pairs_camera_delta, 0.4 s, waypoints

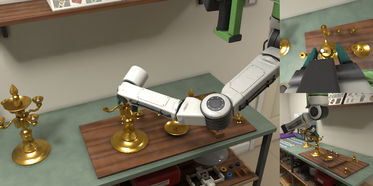R -57 26 1415, -19 36 91, 93 -22 28, 64. Base. Camera 1035, -4 -84 -54

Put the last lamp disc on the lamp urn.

position x=+21 y=+14 z=-44 rotation rx=+0.0 ry=+0.0 rz=+0.0
